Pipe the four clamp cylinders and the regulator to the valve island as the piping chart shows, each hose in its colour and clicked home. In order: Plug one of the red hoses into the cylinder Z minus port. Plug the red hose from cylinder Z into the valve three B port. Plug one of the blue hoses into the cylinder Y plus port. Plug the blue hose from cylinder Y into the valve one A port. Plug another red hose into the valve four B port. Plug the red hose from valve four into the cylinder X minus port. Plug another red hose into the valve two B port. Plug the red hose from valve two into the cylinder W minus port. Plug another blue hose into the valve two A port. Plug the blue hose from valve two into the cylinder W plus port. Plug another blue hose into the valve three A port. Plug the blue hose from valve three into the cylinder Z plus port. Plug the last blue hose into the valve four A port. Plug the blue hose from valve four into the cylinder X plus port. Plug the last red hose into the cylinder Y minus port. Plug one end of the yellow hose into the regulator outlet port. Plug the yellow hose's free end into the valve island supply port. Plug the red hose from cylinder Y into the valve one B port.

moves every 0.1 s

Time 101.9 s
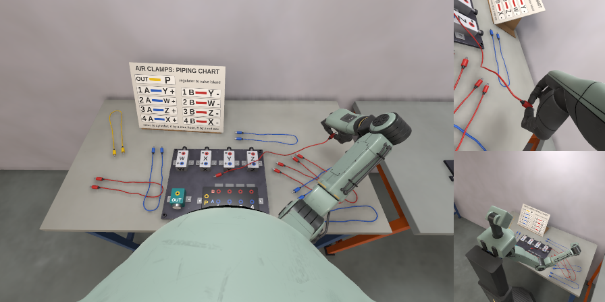C556 R607652374531592525449494586001t522542628i525569630m508554575r487551567e552639287 E500556

R471469492507509497500
R469468492508511497500t501509497i502489494
R466464494508512496500
R463460496508513494500
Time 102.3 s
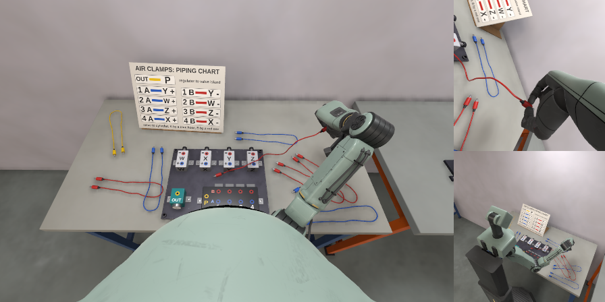C556 R593637371540587530463486592000t523542629i525568631m508554575r487551567e541647283 E500556

R461458498509514493500
R460456499509515493500
R460456499508515493500
R460459498508515493500
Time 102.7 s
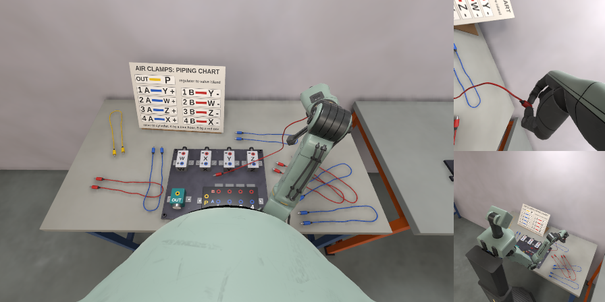C556 R577617370556577530482476595000t523542629i526568631m508554575r487551567e530650285 E500556

R462462497507514492500
R464464495505513492500
R465466494505513493500
R466468494505513493500
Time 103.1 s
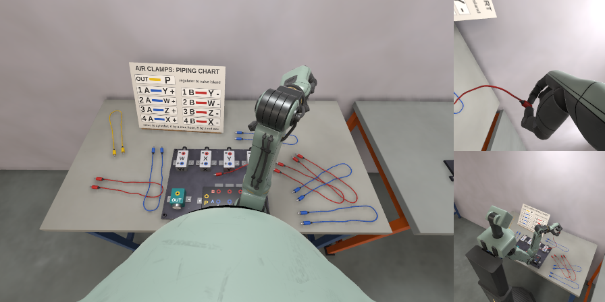C556 R561600367570567525499467594000t523542629i526568631m508554575r487551567e517648294 E500556

R466468494504512493500
R465468493503512493500
R465468493503513492500
R465468492503513492500
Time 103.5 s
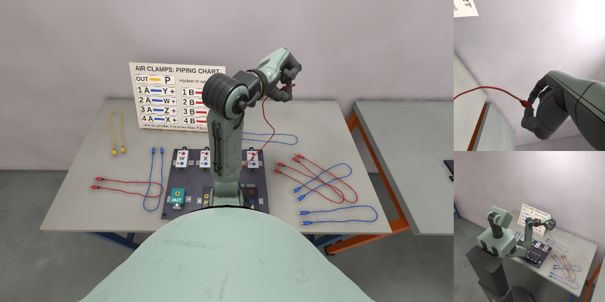C556 R546586363580558515512460591000t523542629i526568631m508554575r487551567e500644303 E500556

R464467490503513492500
R463464487503514492500
R463462485502514492500
R468462484501512493500
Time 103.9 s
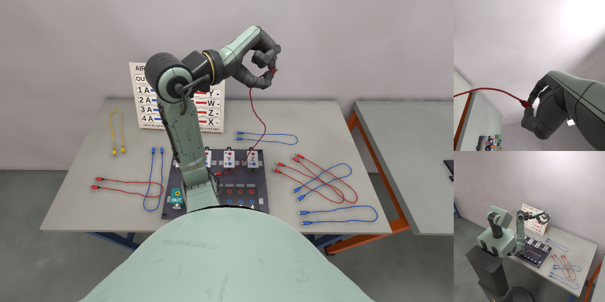C556 R530570357587549501525453584000t523542629i526568631m508554575r487551567e481636309 E500556

R475464484501509494500i501488493
R484466486500506496500
R492469488
R497470492500501499500t500507497i502490493
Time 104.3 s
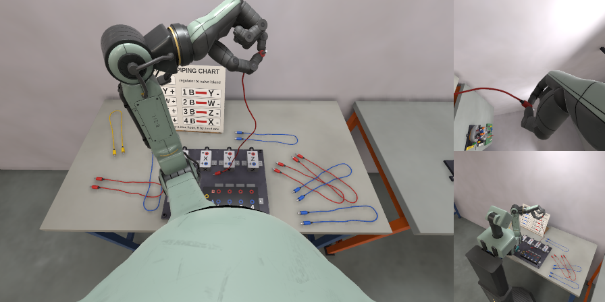C556 R523555350590544493530450581000t523542629i524568631m508554575r487551567e469626315 E500556

R499470495t500506498i502491494r500501500
R499469497t500505498i502492494
R500467498t500504499i502493495
R500465500t500505498i502492495
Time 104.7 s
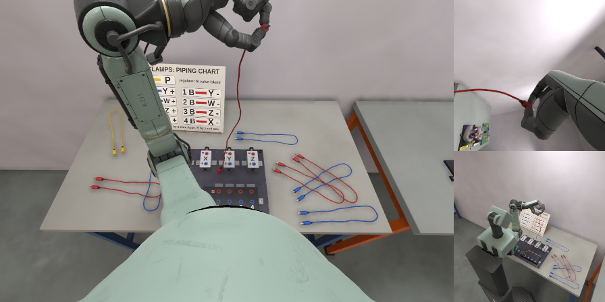C556 R522541348590544493530450581001t523542629i525568631m508554575r487552567e464613322 E500556

R500463500t500506498i501491495
R500462500t500508497i501490494
R500461500t501509496i502490493
R500461500i502489493
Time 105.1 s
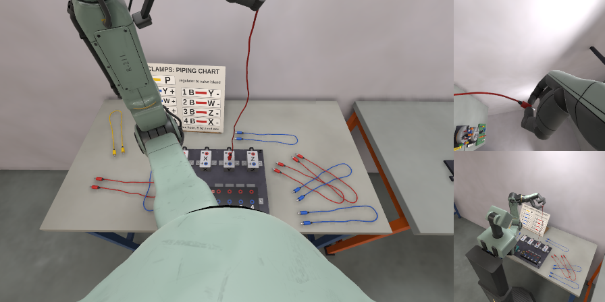C556 R522524348590544493531450581000t522541629i525568630m508554575r487552567e460595330 E500556

R501463500
R501469500
R500477500
R500484500
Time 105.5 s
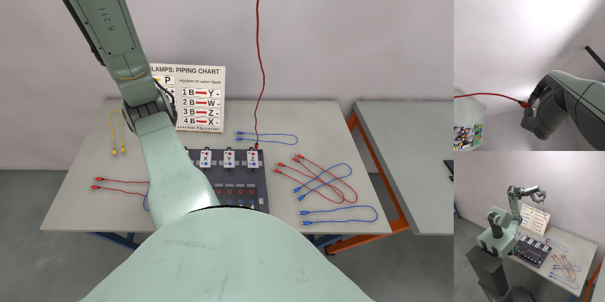C556 R522510348590544493531450581000t523541629i525568630m508554575r487552567e458581334 E500556

R500490500t500508497i502490494
R500495500t500505498i502493495
Rt500503499i501495497
hold
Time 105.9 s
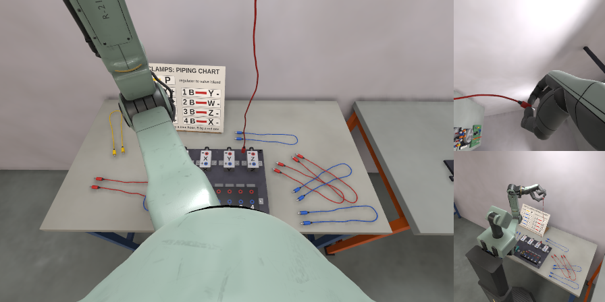C556 R522507348590543493530450581000t523541629i525568630m508554575r487552567e458579334 E500556

hold
hold
hold
hold
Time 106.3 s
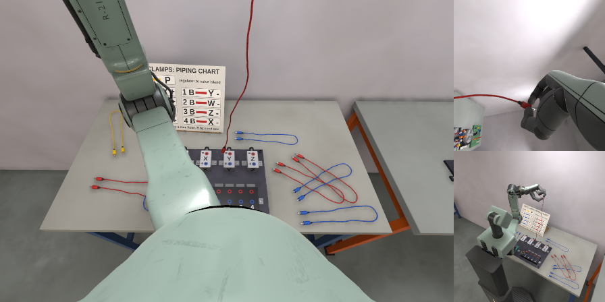C556 R522507348590543493530450581001t523541629i525568630m508554575r487552567e458579334 E500556

hold
hold
hold
hold
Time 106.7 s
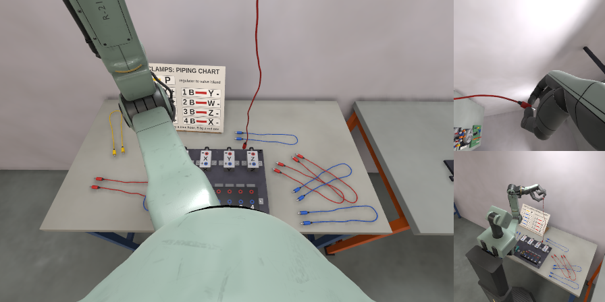C556 R522507348590543493530450581001t523541629i525568630m508554575r487552567e458579334 E500556

hold
hold
hold
hold
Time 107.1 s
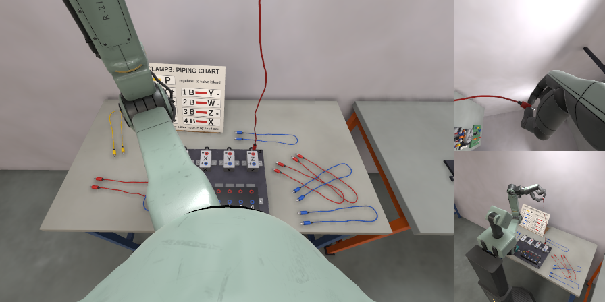C556 R522507348590543493530450581001t523541629i525568630m508554575r487552567e458579334 E500556

hold
hold
hold
hold
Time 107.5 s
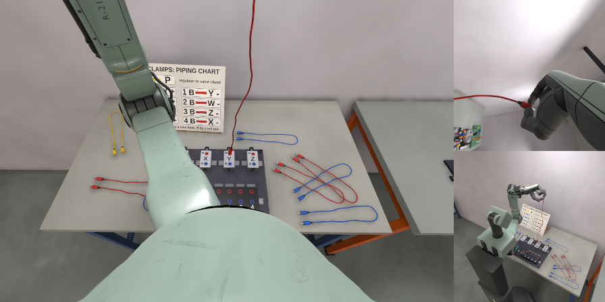C556 R522507348590543493530450581001t523541629i525568630m508554575r487552567e458579334 E500556

hold
hold
hold
hold
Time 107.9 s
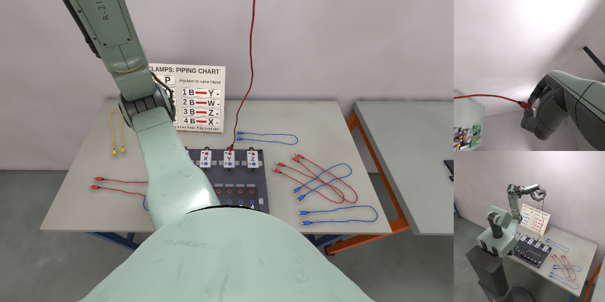C556 R522507348590543493530450581001t523541629i525568630m508554575r487552567e458579334 E500556

hold
hold
hold
hold
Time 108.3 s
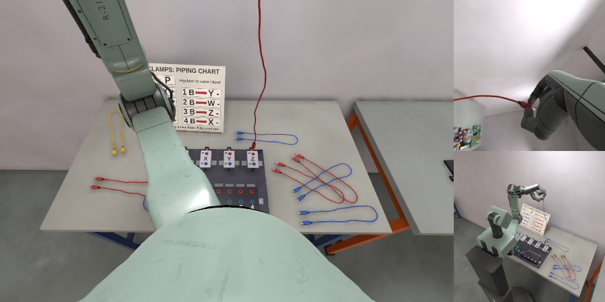C556 R522507348590543493530450581001t523541629i525568630m508554575r487552567e458579334 E500556

hold
hold
hold
hold
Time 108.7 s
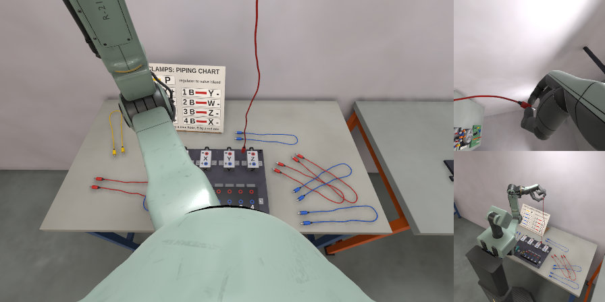C556 R522507348590543493530450581001t523541629i525568630m508554575r487552567e458579334 E500556

hold
hold
hold
hold
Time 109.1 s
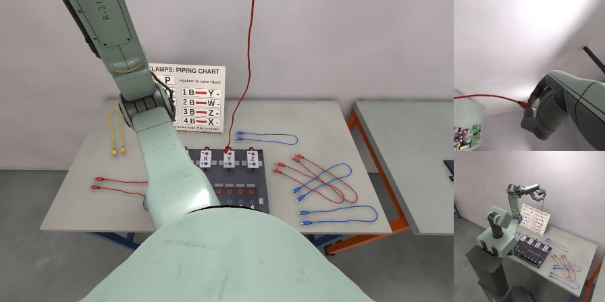C556 R522507348590543493530450581001t523541629i525568630m508554575r487552567e458579334 E500556

hold
hold
hold
hold
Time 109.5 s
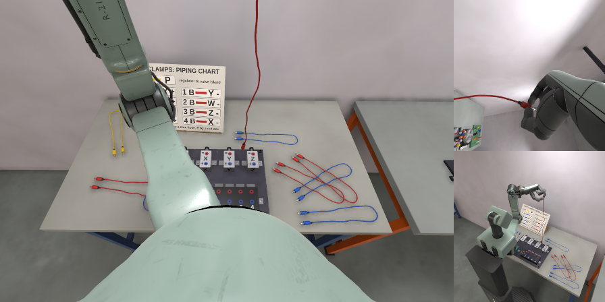C556 R522507348590543493530450581001t523541629i525568630m508554575r487552567e458579334 E500556

hold
hold
hold
hold
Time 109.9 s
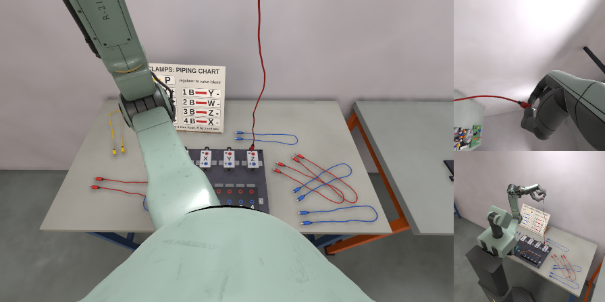C556 R522507348590543493530450581001t523541629i525568630m508554575r487552567e458579334 E500556

hold
hold
hold
hold
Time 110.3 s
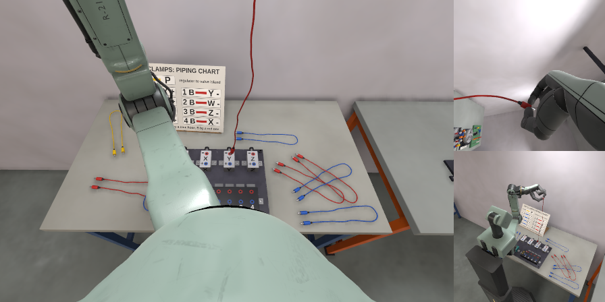C556 R522507348590543493530450581001t523541629i525568630m508554575r487552567e458579334 E500556

hold
hold
hold
hold
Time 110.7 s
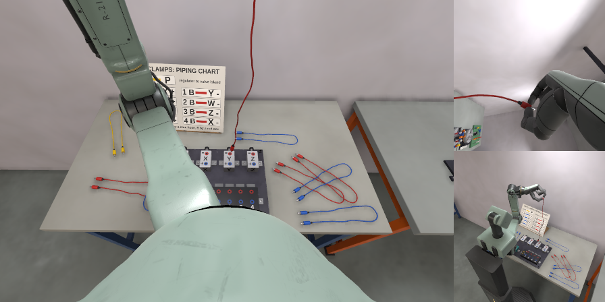C556 R522507348590543493530450581001t523541629i525568630m508554575r487552567e458579334 E500556

hold
hold
hold
hold
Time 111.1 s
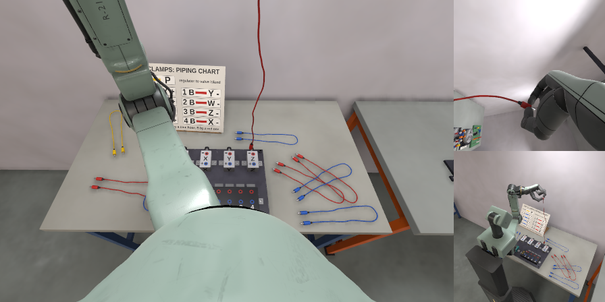C556 R522507348590543493530450581001t523541629i525568630m508554575r487552567e458579334 E500556

Rt499504499
hold
hold
hold
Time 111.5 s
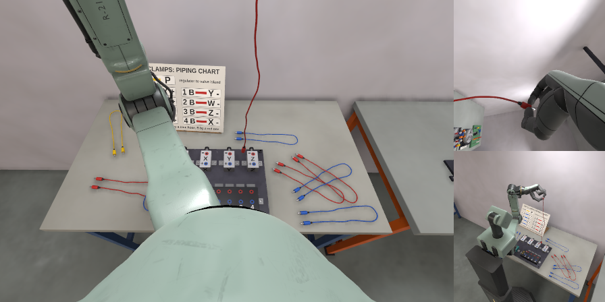C556 R522507348590543493530450581001t522541629i525568630m508554575r487552567e458579334 E500556

hold
hold
hold
hold
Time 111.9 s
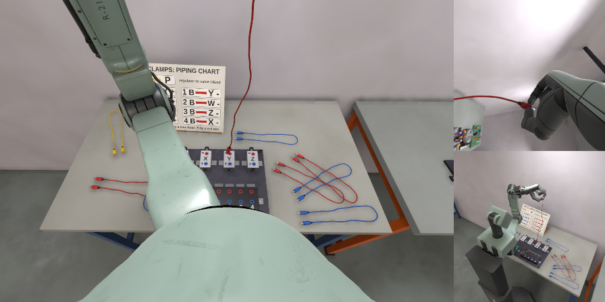C556 R522507348590543493530450581001t522541629i525568630m508554575r487552567e458579334 E500556

hold
hold
hold
hold
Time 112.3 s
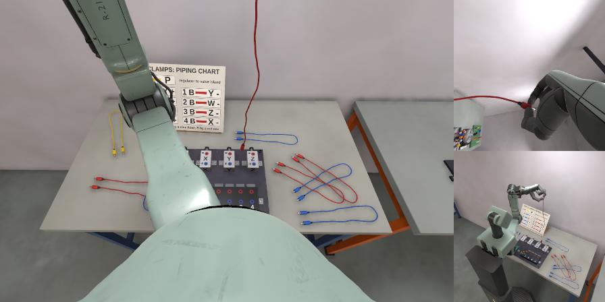C556 R522507348590543493530450581001t522541629i525568630m508554575r487552567e458579334 E500556

hold
hold
hold
hold
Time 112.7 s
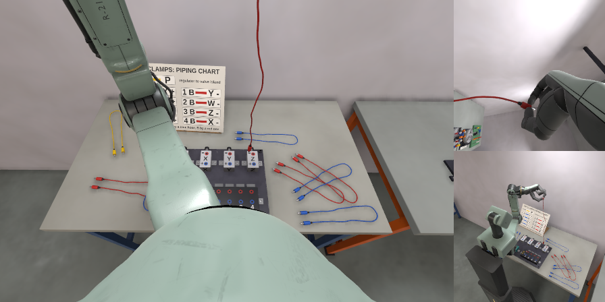C556 R522507348590543493530450581001t522541629i525568630m508554575r487552567e458579334 E500556

R502500500
R505500501
R515500505
R525501509499501501500
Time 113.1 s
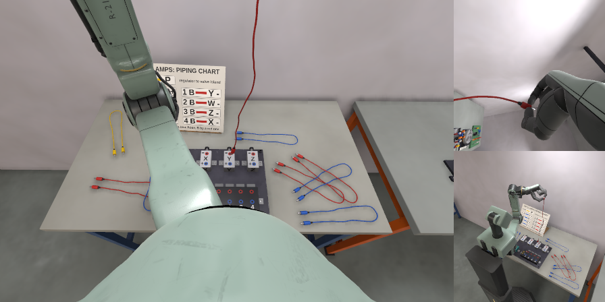C556 R524507349590543493530450581001t522541629i525568630m508554575r487552567e462579336 E500556

R530504510
R531506511499500502500
R532508511499499503500t500506497i501494496
R533510511499499504500t500505498
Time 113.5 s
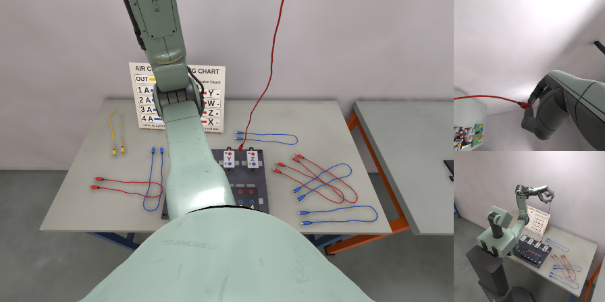C556 R537509353589545491532452582001t522541629i525568630m508554575r487552567e477579341 E500556

R536512512498499504500t501506497
R540512514498498504500t501507497i502492495
R545513515498498505500t501508497
R548513515498499505500t501509496i502491494
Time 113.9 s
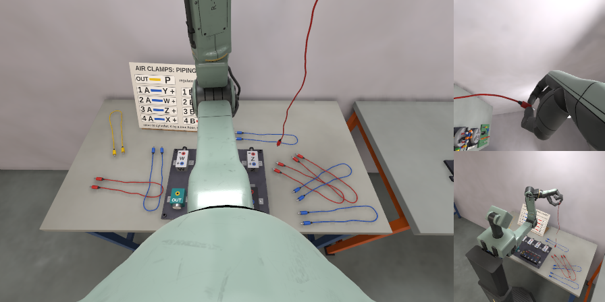C556 R557516360585551491534458584001t522541629i525568630m508554575r487552567e499581344 E500556

R551512516499499505500i502490494
R552512518499499505500t500509496
R553512518499499505500
R553513518499499504500
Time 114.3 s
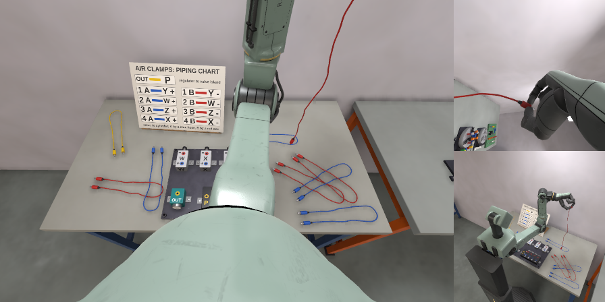C556 R579522368581557489537463585000t523542629i526568631m508554575r487552567e523582342 E500556

R551513518499499504500
R549512517499499505500
R545512516499499505500
R542512515499499504500
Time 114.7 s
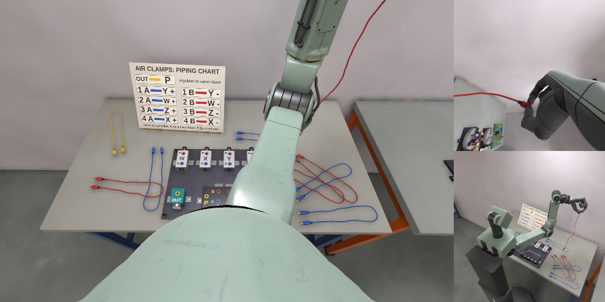C556 R601528376577563487540469586000t523542629i526568631m508554575r487552567e541581337 E500556

R537513513499498504500
R531513512499498504500
R524515511500499503500
R517517510500500502500
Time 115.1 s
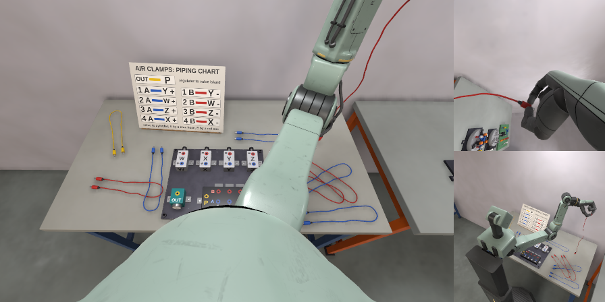C556 R615533380573567486541474587000t523542629i526568631m508554575r487552567e550580333 E500556

R509520509
R502522507
R497526506t501507497i501491494
R492528505t500504499i500494496
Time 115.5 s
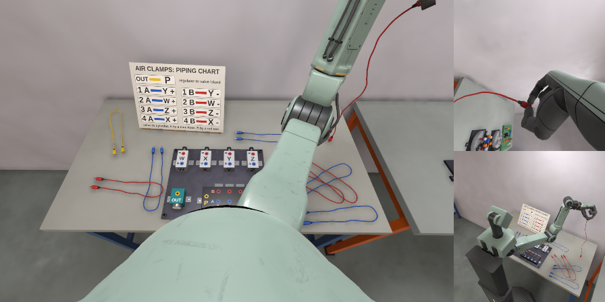C556 R618545384572568486541474587000t523542629i526568631m508554575r487552567e549588331 E500556

R486531503t500503499
R479533501
R469535500i501495497
R461536499t500505498i501494496
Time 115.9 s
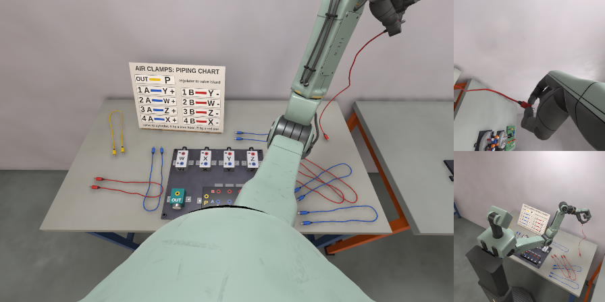C556 R608560385572568487541474587001t523541629i525568630m508554575r487552567e541602329 E500556

R455536499t500506498i501493496
R451536499t500507497i501492495
R450536499t500508497i502491494
R450536499499501501500t500509497i502490494
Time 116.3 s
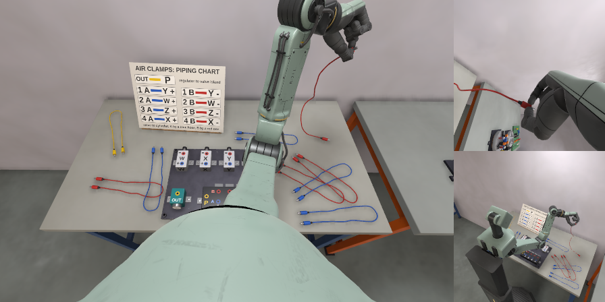C556 R588576384572568487540473588001t523541629i525568630m508554575r487552567e526618325 E500556

R452535497499500503500t500509496
R454535494500498504500
R458535491500496507500
R463534488500495510500
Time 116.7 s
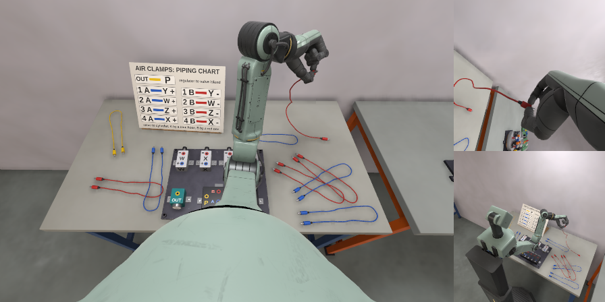C556 R567592382569572490539475589000t523542629i524568630m508554575r487552567e513630318 E500556

R473533485500493512500
R483534484500492514500
R496536484499491516500
R507537484499491516500
